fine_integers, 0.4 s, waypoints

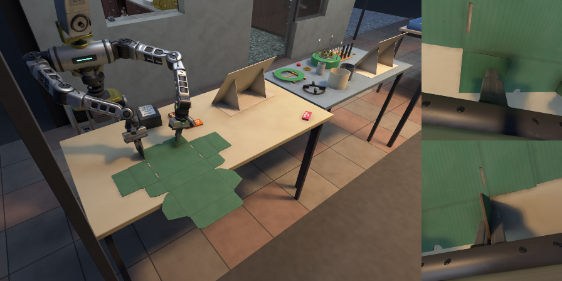R 540 115 28, 39 5 -92, 13 -99 0, 2. L 516 318 22, 4 -27 -96, 13 -95 28, 0. Base. Camera 1569 -20 881, -70 36 -62, 46 89 -1
53980,11502,2831,-30495,-1978,-6178,224,51633,31758,2205,28553,1898,337,0,0,0,0

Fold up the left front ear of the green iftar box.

53994,11570,2745,-30470,-1998,-6209,0,51512,32824,4730,28749,1904,337,43,1,-3,-1
